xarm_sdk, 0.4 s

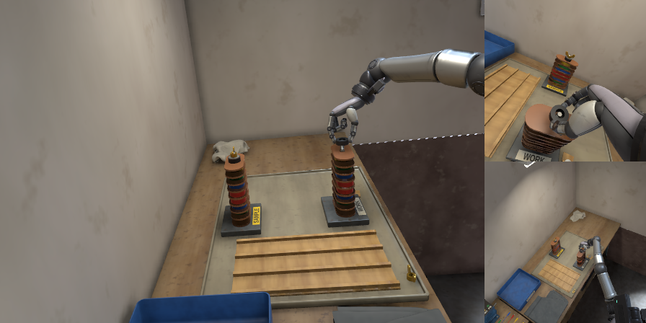R 308 -691 235, 28 30 -91, 71 -70 -1, 17, tips 12 19 104, 12 58 105, 5 38 53, -8 36 48. Base. Camera 972 131 622, -38 -84 -38, -89 45 -11
arm.set_servo_cartesian([308.4, -691.0, 234.8, -179.1, -24.4, 45.1])
arm.set_gripper_position(175)
arm.move_thumb(12.1, 18.7, 104.3)
arm.move_index(12.4, 57.8, 105.0)
arm.move_middle(5.4, 37.9, 52.8)
arm.move_ring(-8.4, 35.7, 47.7)
base.move(0.0, 0.0, 0.0)

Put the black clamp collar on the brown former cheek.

arm.set_servo_cartesian([308.1, -691.1, 213.7, -179.1, -24.4, 45.1])
arm.set_gripper_position(14)
arm.move_thumb(13.6, 29.2, 102.1)
arm.move_index(13.8, 47.4, 102.5)
arm.move_middle(5.4, 37.9, 52.7)
arm.move_ring(-8.3, 34.9, 48.3)
base.move(0.1, -0.2, 0.0)
